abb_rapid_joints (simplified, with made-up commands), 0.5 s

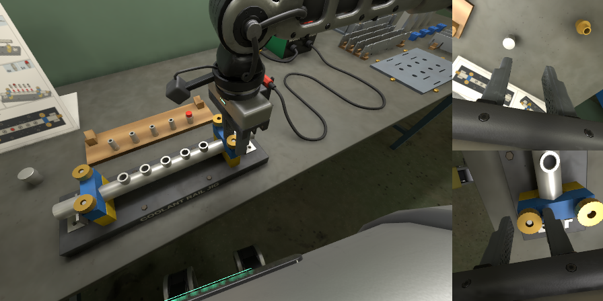R joints 108 38 -101 126 -78 82 -16, 326 -107 106, 0 0 -100, 98 20 0, 36. L joints 109 73 -81 116 -78 111 -101, 362 332 216, 8 6 -99, -56 83 0, 37. Torso joints 322. Base. Head -17 54. Camera 110 -22 386, 57 -18 -80, -30 -95 0
T_ROB_R: MoveAbsJ [108.3,38.0,-100.9,126.0,-78.1,82.2,-15.7], v10, fine, tool0;
T_ROB_R: g_MoveTo 36.2;
T_ROB_L: MoveAbsJ [108.7,73.0,-80.8,116.2,-78.5,110.5,-100.9], v10, fine, tool0;
T_ROB_L: g_MoveTo 37.5;
Set_torso [322.3];
Set_base [0.0,0.0,0.0];
Set_head [-17.4,53.5];

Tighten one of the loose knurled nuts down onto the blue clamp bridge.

T_ROB_R: MoveAbsJ [105.0,38.5,-97.5,126.1,-79.5,84.7,-79.1], v30, fine, tool0;
Set_head [-17.5,53.5];
